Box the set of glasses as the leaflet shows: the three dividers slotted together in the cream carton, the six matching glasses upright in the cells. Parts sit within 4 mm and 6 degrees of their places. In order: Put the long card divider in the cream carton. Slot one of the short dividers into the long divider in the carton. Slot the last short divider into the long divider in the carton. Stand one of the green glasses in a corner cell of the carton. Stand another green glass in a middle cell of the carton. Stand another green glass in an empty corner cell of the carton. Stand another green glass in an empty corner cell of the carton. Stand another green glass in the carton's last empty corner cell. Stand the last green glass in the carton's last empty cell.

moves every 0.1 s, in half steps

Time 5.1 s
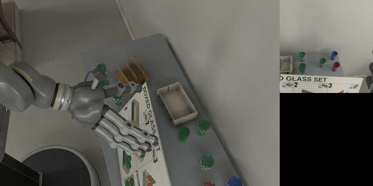C557 R500628318587549504513485402152t500408676i530590678m500590678r470590678e367527310

Rt500501500i500499500m500499500r500499500
R499504514500496502500t500509500i500491500m500491500r500491500
R497508538499490504500t500512500i500488500m500488500r500488500
R496514564499486506500t500511499i500489499m500489499r500489499
R496520585498480510500t500508499i500490499m500490499r500490499
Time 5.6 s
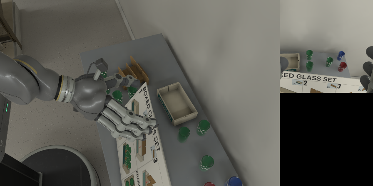C557 R499630329584553511522485404134t500420676i530577678m500577678r470577678e368527311

R496524597498476512500t500507500i500489500m500489500r500489500
R494524599498476510500t500507500i500488500m500488500r500488500
R493522601498476510500t500507500i500488500m500488500r500488500
R493522602496476511500t500507499i500488500m500488500r500488500
R495524601496476511500t500508499i500488500m500488500r500488500
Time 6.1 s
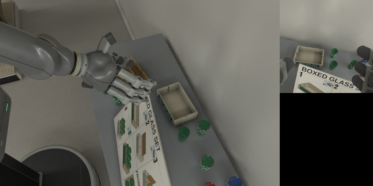C557 R498636354575561525542485411110t500428676i530562678m500562678r470562678e377527314

R493524601496476509500t500508499i500488500m500488500r500488500
R493524601496476509500t500509500i500488500m500488500r500488500
R493524602494474509500t500510500i500488500m500488500r500488500
R493526601494474509500t500511500i500488500m500488500r500488500
R494530599494476509500t500511500i500488500m500488500r500488500
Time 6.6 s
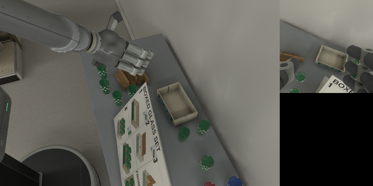C557 R496644385560570539565486425077t500442676i530542678m500542678r470542678e389529321

R494532599494476509500t500511500i500489500m500489500r500489500
R493536601494476509500t500512500i500495500m500495500r500495500
R494538597495476507500t500512500i500496500m500496500r500496500
R493540594493476507500t500512500
R491544592493476507500t500512500i500498500m500498500r500498500
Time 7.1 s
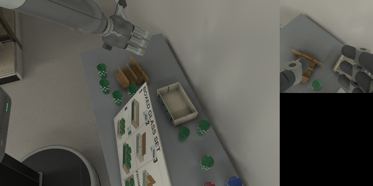C557 R494655412545577545581486443053t500458676i530534678m500534678r470534678e408536326

R493546592493476507500t500503500i500497500m500497500r500497500e582546519
R493548590493476507500t500512497i500492498m500492498r500492498
R494550588493476507500t500503500i500499500m500499500r500499500
R490554588491476504500t500511498i500496499m500496499r500496499
R490556588491476504500t500499501i500504501m500504501r500504501
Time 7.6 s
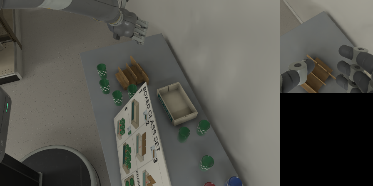C557 R491669437529583547593487464038t500468675i530530677m500530677r470530677e430551334

R490556586491476504500
R493556582491476502500
R493548572493480503500
R492536555496486501500
R496520532498492500500
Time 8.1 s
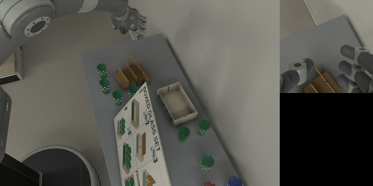C557 R489682457518587545598488483044t500465676i530533678m500533678r470533678e443570347

R498506512500496500500
hold
R500500498500500500500
hold
Ri500499500m500499500r500499500
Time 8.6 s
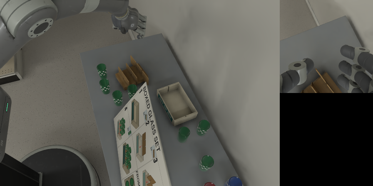C557 R489683457518588545598489484044t500465676i530533678m500533678r470533678e443571348

R503506494498496500500t500509500i500491500m500491500r500491500
R505518485494488501500t500511500i500488500m500488500r500488500
R509534475489478502500t500511500i500488500m500488500r500488500e537540476
R513546466487470502500t500511500i500489500m500489500r500489500e543552476
R513552462486468501500t500504499i500498499m500498499r500498499
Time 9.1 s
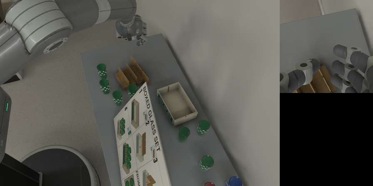C557 R491691451509591540599489503018t500478676i530519678m500519678r470519678e450579344

R511552461484466501500t500513496i500493498m500493498r500493498
R511552463484466499500t500502500i500499500m500499500r500499500
R513554462484466499500t500509497i500494499m500494499r500494499
R513554462484466497500t500499502i500499501m500499501r500499501
R511554465485468495500t500506498i500497499m500497499r500497499
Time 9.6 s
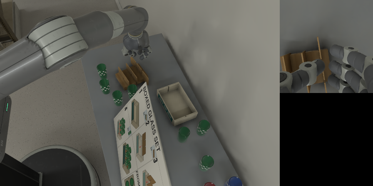C557 R494706440500596527592490537006t500485674i530515677m500515677r470515677e456591344

R507548473485472495500t500514494i500493497m500493497r500493497
R505538485489478496500t500501500i500499500m500499500r500499500
R501524494494486497500t500504499i500497500m500497500r500497500
R500508498t500491504i500505502m500504502r500505502
hold
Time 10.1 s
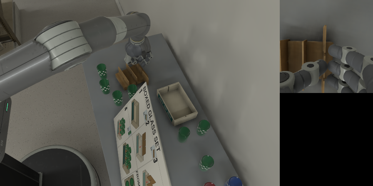C557 R495714437499598520586491550001t500488673i530513677m500513677r470513677e457597347

R500500500498500500500t500493503m500503501
hold
R500500500500500500500
R500508500
R498522500
